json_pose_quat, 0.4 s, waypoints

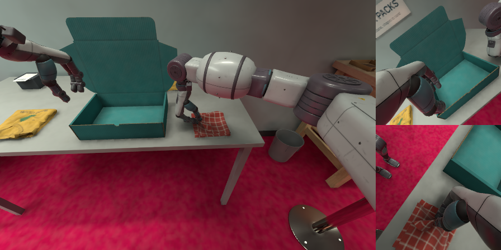R 776 -101 42, -3 -69 -72, 4 72 -69, 0, tips 18 51 153, 25 68 155, 6 68 154. L 712 336 248, 1 0 -100, -98 18 -1, 39, tips 21 -28 154, 30 -88 155, 6 -88 154. Base. Head -5 42. Camera 248 -7 489, 74 -7 -67, -9 -100 0
{"right": {"position": [0.776, -0.101, 0.042], "rotation": [0.007, -0.023, -0.927, 0.374], "gripper": 0.000, "thumb": [0.018, 0.051, 0.153], "index": [0.025, 0.068, 0.155], "middle": [0.006, 0.068, 0.154]}, "left": {"position": [0.712, 0.336, 0.248], "rotation": [0.002, -0.639, 0.769, -0.002], "gripper": 0.039, "thumb": [0.021, -0.028, 0.154], "index": [0.030, -0.088, 0.155], "middle": [0.006, -0.088, 0.154]}, "base": [0.000, 0.000, 0.000], "head": [-0.089, 0.734]}

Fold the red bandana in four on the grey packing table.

{"right": {"position": [0.776, -0.090, 0.033], "rotation": [0.008, -0.022, -0.917, 0.399], "thumb": [0.025, 0.080, 0.140], "index": [0.029, 0.045, 0.146], "middle": [0.007, 0.059, 0.150]}, "left": {"rotation": [0.000, -0.639, 0.769, -0.005], "thumb": [0.021, -0.029, 0.153], "index": [0.030, -0.087, 0.155]}, "base": [0.001, 0.000, 0.000], "head": [-0.090, 0.732]}
